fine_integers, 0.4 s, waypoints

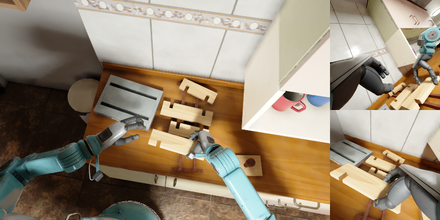R 441 -246 93, -15 44 -88, 97 -10 -21, 56, tips 15 10 124, 21 80 126, 4 81 125. L 432 -62 216, 36 -64 -68, -63 36 -68, 28, tips 15 -25 124, 21 -68 126, 4 -68 125. Base. Camera 202 -178 1044, 36 5 -93, 16 -99 1
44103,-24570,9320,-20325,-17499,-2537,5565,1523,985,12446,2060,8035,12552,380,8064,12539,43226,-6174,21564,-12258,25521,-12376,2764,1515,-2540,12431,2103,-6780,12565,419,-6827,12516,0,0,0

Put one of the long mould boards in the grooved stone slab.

45207,-19864,12276,-18761,-15186,-1133,4070,1681,4074,11900,2014,6278,12266,417,7023,12339,43234,-6142,21548,-12251,25527,-12385,2816,1527,-2509,12437,2100,-6765,12557,421,-6821,12547,0,-20,0
